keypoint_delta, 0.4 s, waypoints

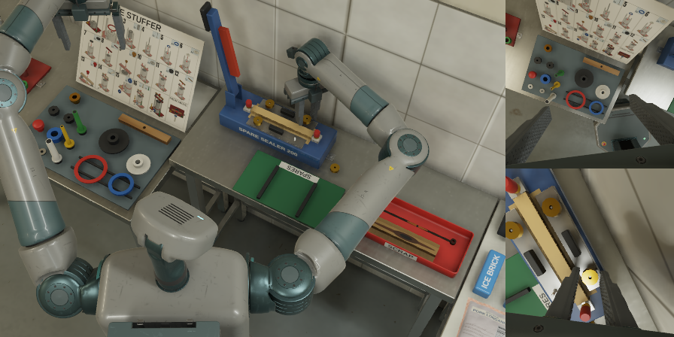R 128 1544 1146, 0 100 0, 91 0 41, 33. L -416 1255 1168, 0 100 0, 100 0 0, 128. Base. Camera 2447, -1 85 53, 100 2 0

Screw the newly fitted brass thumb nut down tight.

R500500499517501538485501464 L500500500500500500500500500 B500500500
